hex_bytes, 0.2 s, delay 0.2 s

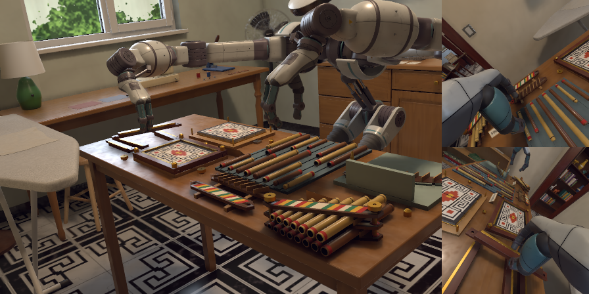R -314 381 1505, -1 100 -1, 44 0 -90, 20, tips 21 38 153, 30 78 154, 6 78 154. L 139 288 1094, 0 100 0, 83 0 56, 58, tips 22 -19 153, 30 -97 155, 6 -97 155. Base. Camera 1265, -3 31 95, 99 10 0

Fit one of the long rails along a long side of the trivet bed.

92D9648017F97EC477F4E80080080080080080080080080080080080080080080083D800800800800800800800800800800800800
